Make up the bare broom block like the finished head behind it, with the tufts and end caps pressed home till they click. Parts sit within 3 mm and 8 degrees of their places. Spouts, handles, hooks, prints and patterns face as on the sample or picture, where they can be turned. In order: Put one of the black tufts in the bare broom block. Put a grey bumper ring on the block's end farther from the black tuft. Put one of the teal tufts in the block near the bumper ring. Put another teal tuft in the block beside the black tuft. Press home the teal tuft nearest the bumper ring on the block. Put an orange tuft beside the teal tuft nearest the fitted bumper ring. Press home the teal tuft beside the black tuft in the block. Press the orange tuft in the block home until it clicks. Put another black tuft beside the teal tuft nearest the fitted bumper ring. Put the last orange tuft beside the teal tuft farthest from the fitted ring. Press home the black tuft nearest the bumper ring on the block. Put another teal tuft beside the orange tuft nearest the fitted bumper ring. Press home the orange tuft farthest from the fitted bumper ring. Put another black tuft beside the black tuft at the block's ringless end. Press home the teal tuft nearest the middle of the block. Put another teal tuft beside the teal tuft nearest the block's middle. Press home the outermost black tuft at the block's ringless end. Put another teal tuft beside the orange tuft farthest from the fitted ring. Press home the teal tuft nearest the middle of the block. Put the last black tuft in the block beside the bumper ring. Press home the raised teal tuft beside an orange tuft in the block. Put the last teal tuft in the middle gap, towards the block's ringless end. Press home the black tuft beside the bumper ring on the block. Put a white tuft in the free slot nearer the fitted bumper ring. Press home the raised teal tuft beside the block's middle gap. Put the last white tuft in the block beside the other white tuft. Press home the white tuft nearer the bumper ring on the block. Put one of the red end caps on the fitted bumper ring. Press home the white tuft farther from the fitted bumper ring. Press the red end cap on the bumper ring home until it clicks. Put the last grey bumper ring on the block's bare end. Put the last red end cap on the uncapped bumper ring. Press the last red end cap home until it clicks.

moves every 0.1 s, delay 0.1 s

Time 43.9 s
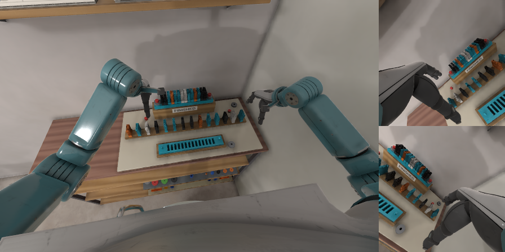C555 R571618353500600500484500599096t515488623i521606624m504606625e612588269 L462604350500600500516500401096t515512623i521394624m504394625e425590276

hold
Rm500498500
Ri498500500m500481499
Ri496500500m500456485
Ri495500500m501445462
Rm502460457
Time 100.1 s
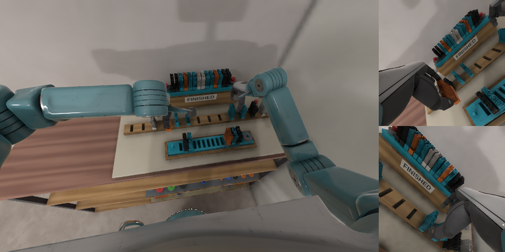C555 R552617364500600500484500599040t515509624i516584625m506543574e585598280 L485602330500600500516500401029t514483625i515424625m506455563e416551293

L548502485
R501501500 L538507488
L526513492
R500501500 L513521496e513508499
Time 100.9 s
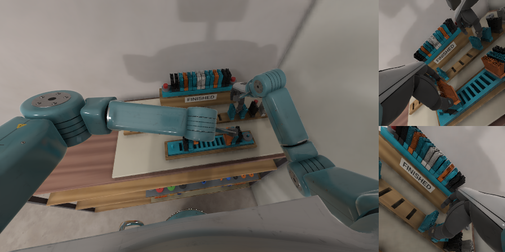C555 R553619364500600500485500599040t515509624i516584625m506543574e584599280 L508614323500600500515500401029t514483625i515424625m506455563e439559296

R500501500 L499519500
L499514500
R500501500 L500510500
L501505500
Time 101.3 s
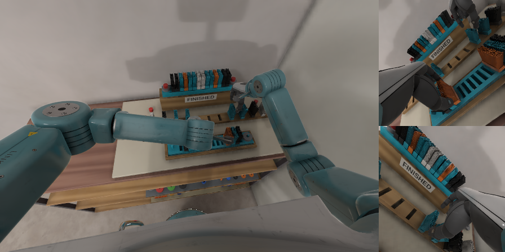C555 R553619365500600500484500599040t515509624i516584625m506543574e584599280 L508623323500600500515500401029t514483625i515424625m506455563e439564294

L500502500
hold
hold
hold
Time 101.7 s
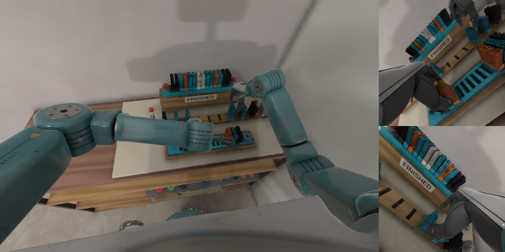C555 R553619365500600500484500599040t515509624i516584625m506543574e584599280 L508624323500600500515500401029t514483625i515424625m506455563e439565294

hold
R500506500500499500500 L500500500t501492499i501508499
R500512500t500503500i499497500 Lt500501500i500501500
R500515500t500509500i499492500 Li500499500
R500514500t500501500i500499500 Lt500501500i500498500
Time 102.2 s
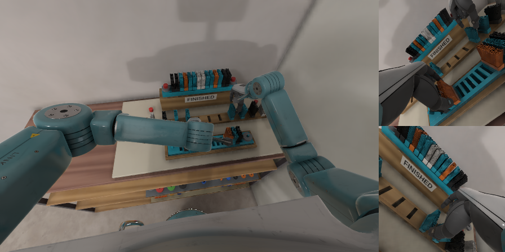C555 R553622365500600500484500599039t515510624i515584625m506543574e585599279 L508624323500600500515500401030t514484625i515423625m506455563e439565294

R500513500t501505500i501495500m500500499 L500498500t500501500i500498500
R500511500t500511499i501490499m500500497 L500496500t500502500i500497500
R500507500t501517498i501484498 L500490500t500506500i500494500m500501504e500492503
Ri501486498m500500497 L500484501i500495500m500502507
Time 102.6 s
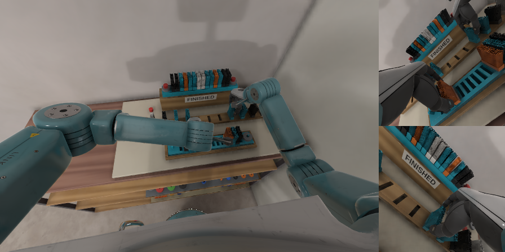C555 R553627365500600500484500599030t515516624i515577625m506543573e584600277 L508624323500600500515500401033t514486625i515421625m506455563e439564294

Rt501517497i501484497m500500497 L499483507t501503500m500502507
Rm500500497 L498486515m500500506
R500501500m500500497 L496493523m500499505
R500499500m500500497 L496499527
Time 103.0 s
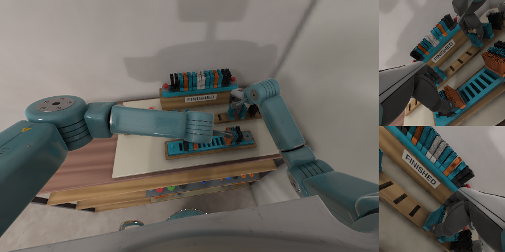C555 R553627365500600500484500599028t515517624i515576625m506543569e584600277 L508617326500600500515500401039t515491625i515416625m506457571e438560295

R500493500 L497506518
R500486500m500500497 L499511506
R500477500 L500513500
R500471500 L499514499e501503499
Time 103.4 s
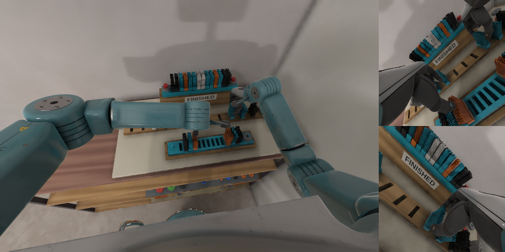C555 R553624365500600500484500599028t515517624i514576625m506544566e584600278 L507618334500600500515500401040t515491625i515416625m506456574e438560295

R500469501m500501498 L499514499
R500470502 L498513499
R500472502 L498504498t501498500
R500476501 L498494498t501497500
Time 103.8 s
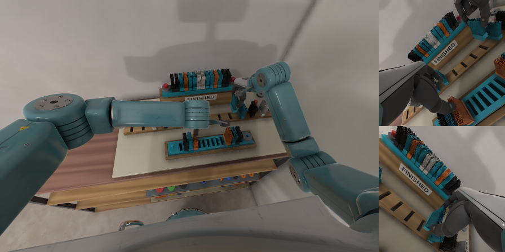C555 R552611365500600500484500599029t515517624i514576625m506544563e585597283 L507619334501600499515498401041t514492624i515416625m506456574e438560296

R500486500 L500493499
L500495499t500499500
L500499499t500501500
R500500500 Lt500501500
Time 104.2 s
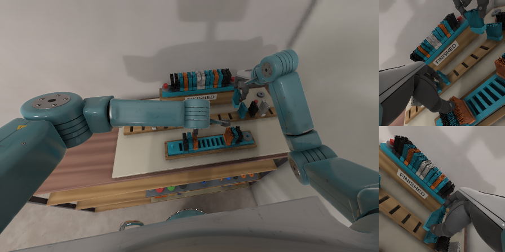C555 R553605365500600500484500599029t515517624i514576625m506545563e585594286 L506617333500600500515500401039t515490624i515416625m506456574e438559296

hold
hold
R498496495 L496497503
R494492487 L490494506
R489493474 L483493509
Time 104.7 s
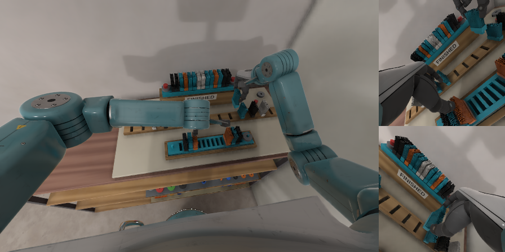C555 R552604364500600500484500599029t515517624i514576625m506545563e585594286 L506617334500600500515500401040t515491624i515416625m506456574e437559296

R484496462 L478495512
R481498456 L473496516
R481499454 L470498518e476492498
R481501454 L467499519
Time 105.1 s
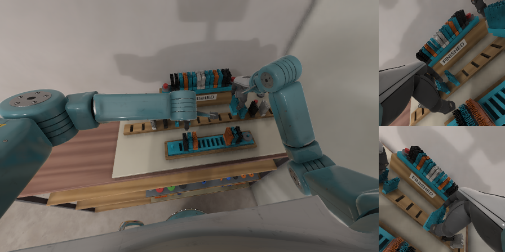C555 R546602349500600501484499599029t515517624i514576625m506545563e584599280 L497614339500600500515500401040t515491624i515416625m506456574e429557295

R482504457 L467500519
R485508466 L469502517500499500500
R490512477 L472506515
R495520488t500516497i503484497 L477508513
